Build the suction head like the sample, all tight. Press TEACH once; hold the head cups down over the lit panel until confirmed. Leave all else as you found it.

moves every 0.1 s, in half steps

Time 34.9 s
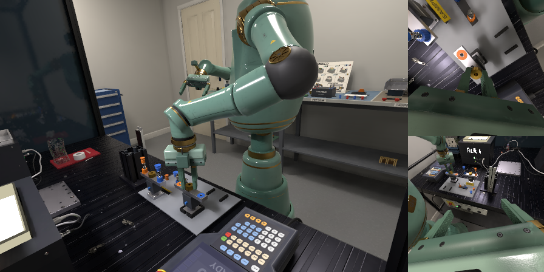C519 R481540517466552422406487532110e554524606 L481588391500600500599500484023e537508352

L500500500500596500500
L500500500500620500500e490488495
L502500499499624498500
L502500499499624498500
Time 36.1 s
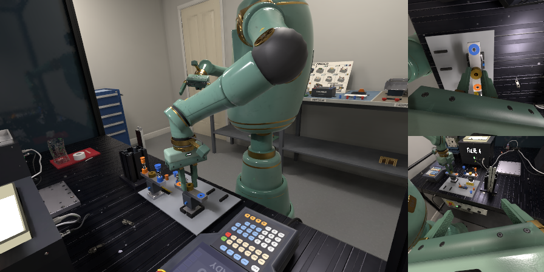C519 R481540517466552422406488532110e554524606 L481588391500600500406500467023e531501349

L501500497500624500500
L501500497499624498500e496496499
L501500497497624499500
L501500497498624501500
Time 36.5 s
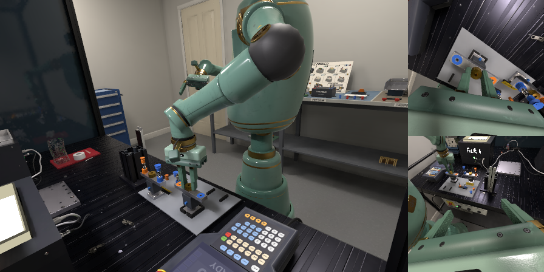C519 R481540517466552422406487532110e554524606 L481588391500600500415500552023e530499349

L501500497500624500500
L501500497499624498500
L501500497497626499500
L501500497498626501500e500500500
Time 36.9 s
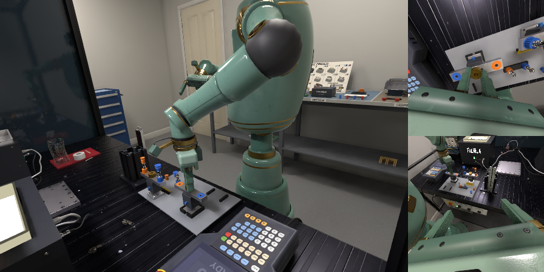C519 R481540517466552422406488532110e554524606 L481588391500600501488499599023e528497349

L499498498498624501500
L499498498497624499500
L499498498497616499515
L499498498500574500513
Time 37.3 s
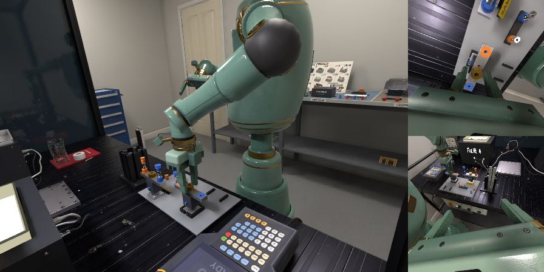C519 R481540517466552422406488532110e554524606 L481588391500600500566500575038e528497349

L500500500500530500500
hold
L501500502500492500500
L500498500500448500500
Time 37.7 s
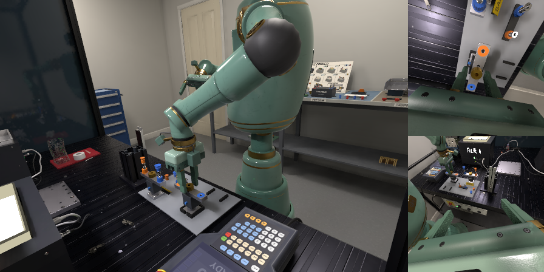C519 R481540517466552422406487532110e554524606 L481588391500600500566500575036e528497349

L502498499500404500500
L502500499500380500500
L500500500501376502500e509508501
L500500500501376502500
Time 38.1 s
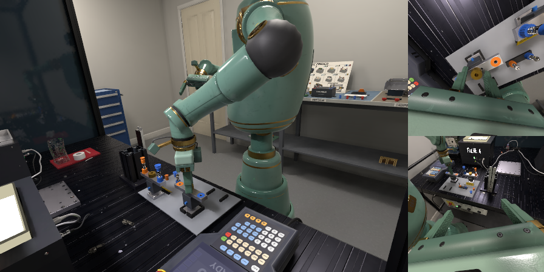C519 R481540517466552422406487532110e554524606 L481588391500600500498500600036e528497349

L502500499500376500500
L500500500500376500500
L500500500500376500500
L501498502500376500500
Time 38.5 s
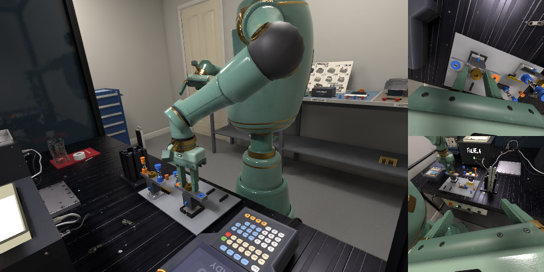C519 R481540517466552422406488532110e554524606 L481588391500600500415500552036e529498349

L501498502500376500500e509510501
L500500500500376500500
L502500499500376500500
L500500500500376500500
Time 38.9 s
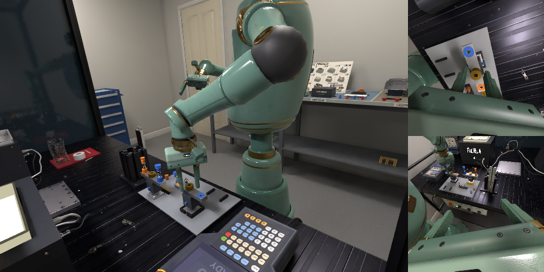C519 R481540517466552422406488532110e554524606 L481588391500600500403500477036e531500349

L500498500500376500500e510514503
L500500500500374500500
L502500499500376500500
L500500500500376500500
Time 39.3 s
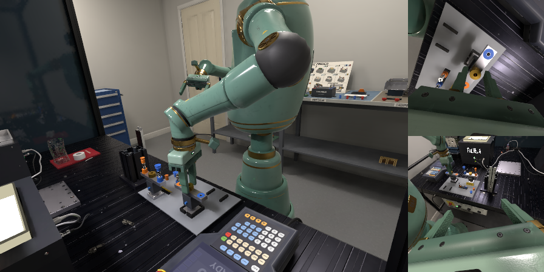C519 R481540517466552422406487532110e554524606 L481588391500600500468500405036e532502350

L502500499500376500500e510514505
L502500499500376500500
L500498500500376500500
L500498500500376500500e510516505
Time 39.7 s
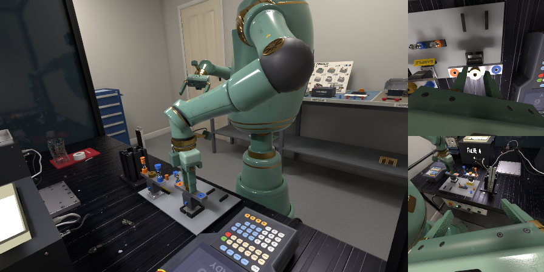C519 R481540517466552422406487532110e554524606 L481588391500600500554500416036e534505350

L500500500500376500500
L503500501500376500500
L501500502498384501464e511516507
L500500500500424500500
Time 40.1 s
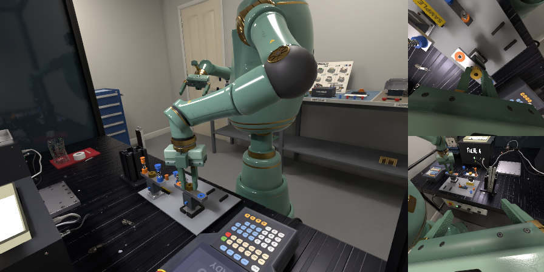C519 R481540517466552422406487532110e554524606 L481588391500600500599500484024e536508352

L500500500500470500500
hold
hold
hold
L500500500501550502500
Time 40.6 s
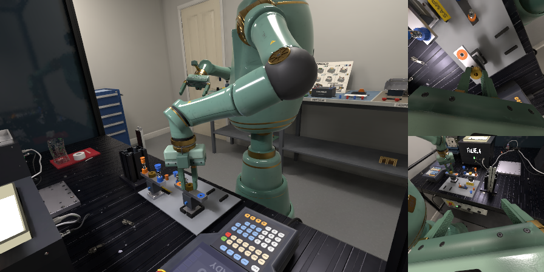C519 R481540517466552422406488532110e554524606 L481588391501600500599499489024e537508352

L500500500500600500500e494492496
L500500500500622500500
L500500500500624500500
L502500499500624500500
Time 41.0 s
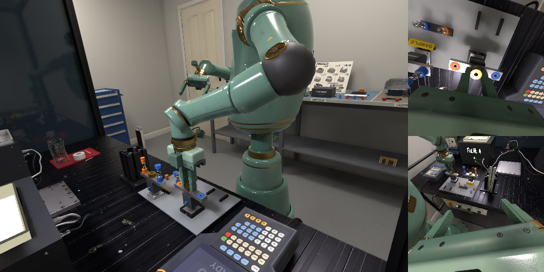C519 R481540517466552422406488532110e554524606 L481588391500600500563500422024e535506351

L502500499499624498500e490486495
L502500499499624498500
L502500499499626498500
L501500497499624498500e493492498
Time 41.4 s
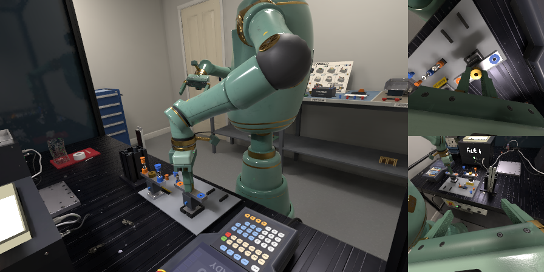C519 R481540517466552422406487532110e554524606 L481588391500600500489500401024e532503350

L501500497499624498500
L501500497499624498500
L501500497498624501500
L501500497498624501500
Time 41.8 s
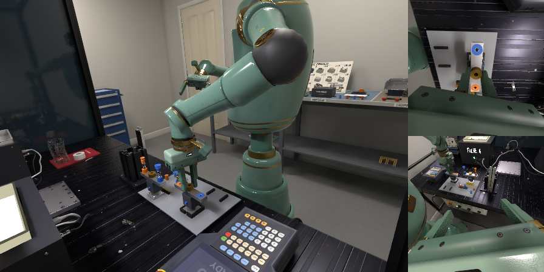C519 R481540517466552422406488532110e554524606 L481588391500600500410500456024e531500349

L501500497499626498500e496498499
L501500497499626498500
L502500499498624501500
L502500499498624501500
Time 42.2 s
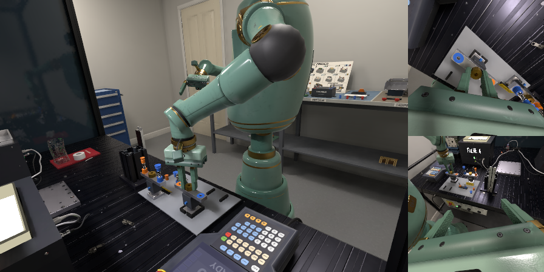C519 R481540517466552422406488532110e554524606 L481588391500600501405500533024e530499349

L501500497499624498500
L501500497499624498500
L501500497497624499500
L501500497497624499500e500502500
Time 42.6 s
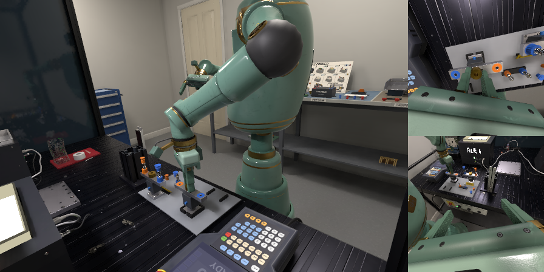C519 R481540517466552422406487532110e554524606 L481589391500600500477499597024e528497349

L501498497499624498500
L499498498500624500500
L499498498498618501514
L499498498498576501512
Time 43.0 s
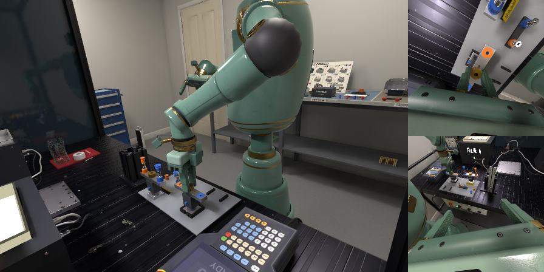C519 R481540517466552422406488532110e554524606 L481589391500600500560500580037e528497349

hold
L501500502500504500500
L501500502500492500500
L500500500500452500500
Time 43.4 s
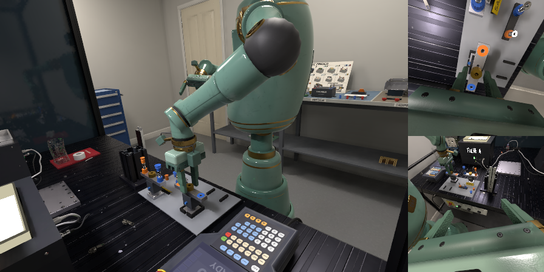C519 R481540517466552422406487532110e554524606 L481589391500600500569500573036e527497349

L500500500500410500500
L500500500500388500500
L500500500500382500500e509510501
L502498499500382500500
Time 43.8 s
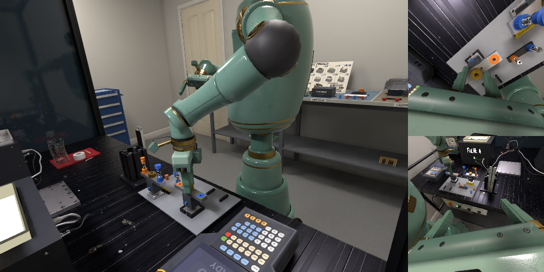C519 R481540517466552422406487532110e554524606 L481589391500600500503500600036e528498349

L502498499500382500500
L500500500499382503500
L500500500498382501500
L501500502500382500500
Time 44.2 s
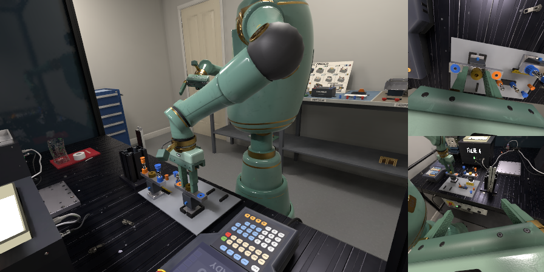C519 R481540517466552422406488532110e554524606 L481589391500600500427500568036e529499349

L500500500500382500500e509510501
L500500500500384500500
L502500499500384500500
L500498500500382500500
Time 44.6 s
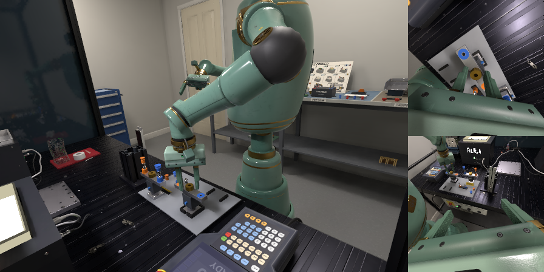C519 R481540517466552422406488532110e554524606 L481589391500600500400500501036e530500349

L500500500500382500500e510512503
L500500500498382501500
L502500499498382501500
L501498502501382502500
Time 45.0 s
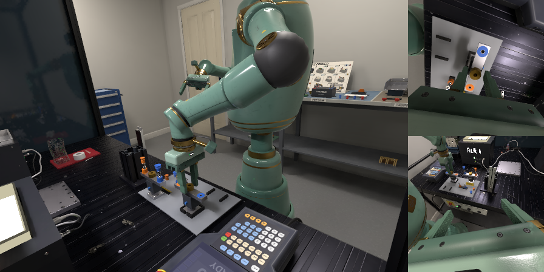C519 R481540517466552422406487532110e554524606 L481589391500600500434500425036e532502350

L501500502500382500500e511514502
L502500499500382500500
L502500499500382500500
L500498500500384500500e512514504
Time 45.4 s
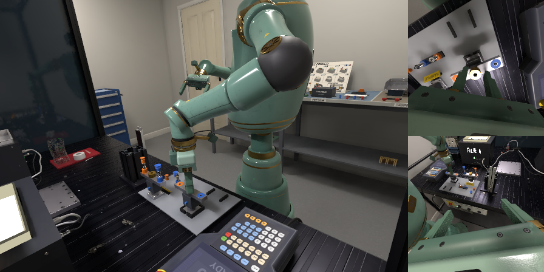C519 R481540517466552422406488532110e554524606 L481589391500600500523500403036e534504350

L500500500500384500500
L500500500500382500500
L502500499500382500500
L500498500498382501500e513516506
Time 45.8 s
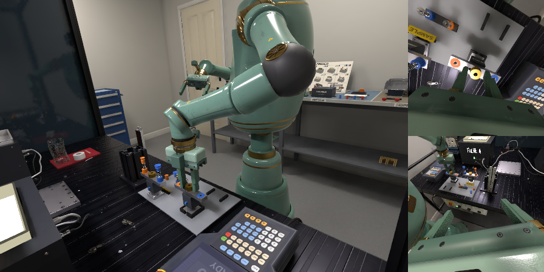C519 R481540517466552422406487532110e554524606 L481589391500600500588500452036e536507351

L501500502498390501464
L501500502501430502500
L500500500501472502500
hold
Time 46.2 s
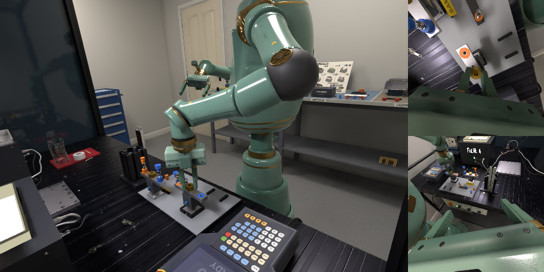C519 R481540517466552422406487532110e554524606 L481589391500600500600500503024e537509352

L500500500500508500500
L500500500500548500500
L500500500500592500500e492492496
L500500500500614500500
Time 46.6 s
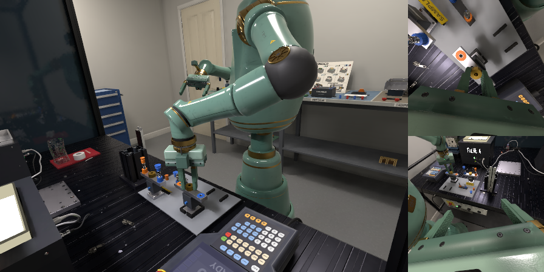C519 R481540517466552422406488532110e554524606 L481589391500600500596500471024e537508352

L500500500500616500500
L502500499500616500500
L502500499499618498500e490490497
L502500499499618498500
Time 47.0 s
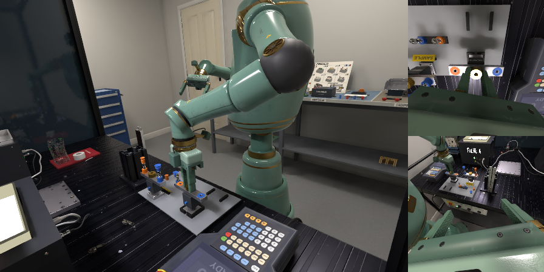C519 R481540517466552422406487532110e554524606 L481589391499600500552501414024e534505351

L501500497499618498500
L501500497499618498500
L501500497499618498500e493494498
L501500497497618499500
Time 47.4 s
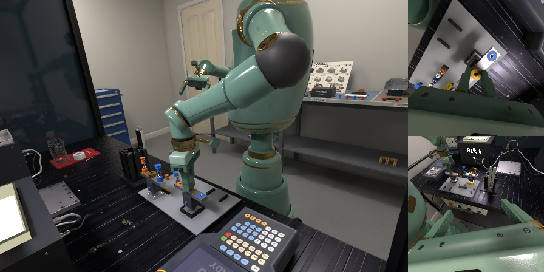C519 R481540518466552422406487532110e554524606 L481589391500600501470500405024e532503350

L501500497498618501500
L501500497500618500500
L501500497499618498500
L501500497497618499500
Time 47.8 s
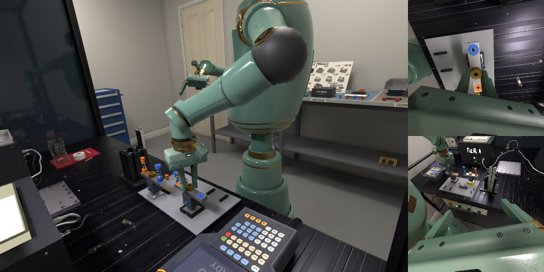C519 R481540517466552422406487532110e554524606 L481589391500600501405500470024e530500349

L501500497497618499500e497498499
L501500497500618500500
L501500497499618498500
L501500497497618499500
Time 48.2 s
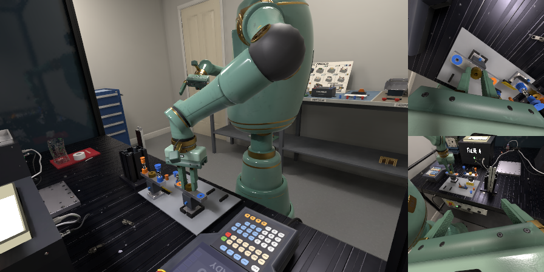C519 R481540517466552422406488532110e554524606 L481589391500600501414500552024e529499349

L501500497497618499500
L501500497500618500500
L501500497499618498500e500500500
L501500497497616499500
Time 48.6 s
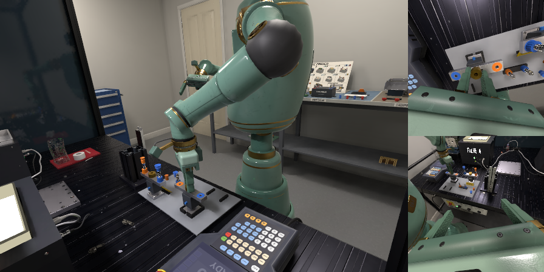C519 R481540517466552422406487532110e554524606 L481589391500600501482499598024e528498349

L499500498498616501500
L499500498500618500500
L499498498499610498500
L499498498497572499500
